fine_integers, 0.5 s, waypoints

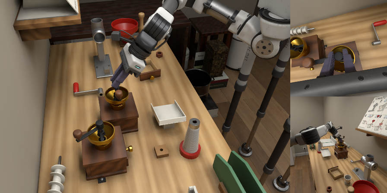R 818 -97 193, 59 -15 -79, -25 -97 0, 21. Camera 1043 549 714, -35 -67 -66, -89 46 0
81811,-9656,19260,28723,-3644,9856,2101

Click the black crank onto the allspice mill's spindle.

81823,-9727,17707,28818,-3641,9606,100
